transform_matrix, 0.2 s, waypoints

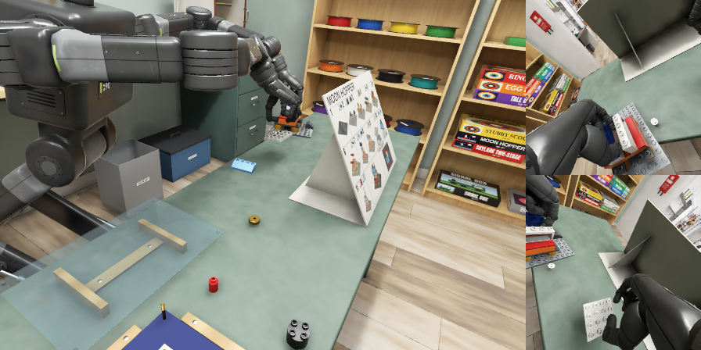R 548 113 867, 0 0 -100, 99 13 0, 12, tips 16 27 105, 18 64 108, 6 44 65, -10 42 57, -22 41 53. L 586 361 846, 0 0 -100, -98 21 0, 10, tips 15 -29 123, 16 -65 124, 7 -44 65, -10 -42 58, -22 -41 52. Base. Camera 492 -760 1173, 1 87 -49, 100 3 8
right matrix: -0.127 0.992 0.002 0.548 0.992 0.127 0.001 0.113 0.001 0.002 -1.000 0.867; gripper: 0.012; thumb: 0.016 0.027 0.105; index: 0.018 0.064 0.108; middle: 0.006 0.044 0.065; ring: -0.010 0.042 0.057; little: -0.022 0.041 0.053
left matrix: -0.212 -0.977 -0.001 0.586 -0.977 0.212 -0.004 0.361 0.004 0.000 -1.000 0.846; gripper: 0.010; thumb: 0.015 -0.029 0.123; index: 0.016 -0.065 0.124; middle: 0.007 -0.044 0.065; ring: -0.010 -0.042 0.058; little: -0.022 -0.041 0.052
base: 0.000 0.000 0.000

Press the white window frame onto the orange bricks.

right matrix: -0.127 0.992 0.003 0.545 0.992 0.127 0.001 0.107 0.001 0.003 -1.000 0.886; gripper: 0.008; thumb: 0.017 0.029 0.105; index: 0.018 0.060 0.106
left matrix: -0.212 -0.977 -0.001 0.587 -0.977 0.212 -0.004 0.363 0.004 0.000 -1.000 0.848; gripper: 0.016; thumb: 0.014 -0.024 0.124; index: 0.015 -0.069 0.125; middle: 0.006 -0.043 0.074; ring: -0.010 -0.040 0.066; little: -0.021 -0.039 0.060
